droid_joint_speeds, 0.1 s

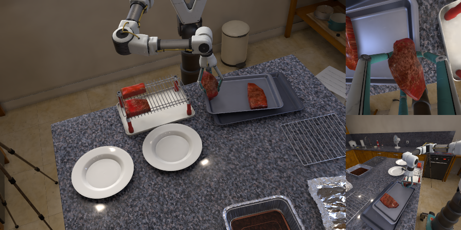R joints 79 29 -88 107 -108 82 30, 454 22 59, 15 11 -98, -65 -74 -19, 36, tips 0 -26 201, 25 19 200, -13 7 199. Torso joints 455. Base. Camera 1710 -300 1258, -68 6 -73, 16 98 -7

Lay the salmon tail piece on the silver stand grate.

[-0.05, -0.03, 0.05, -0.01, -0.11, 0.07, 0.66, 0.89, 0.000, 0.016, -0.005, -0.013, -0.012, 0.001, 0.011, 0.000, 0.000, 0.000, 0.000, 0.000, 0.00]
